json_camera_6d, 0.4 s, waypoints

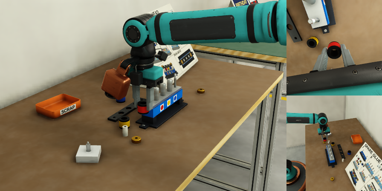R 0 27 1163, 2 92 39, 85 19 -49, 33. Camera 573, -1 -92 -39
{"arm": {"position": [0.000, 0.027, 1.163], "rotation": [0.528, -0.338, 0.779, 0.849, 0.192, -0.492], "gripper": 0.033}}

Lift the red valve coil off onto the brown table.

{"arm": {"position": [-0.001, 0.097, 1.185], "rotation": [0.528, -0.332, 0.782, 0.849, 0.193, -0.491], "gripper": 0.023}}
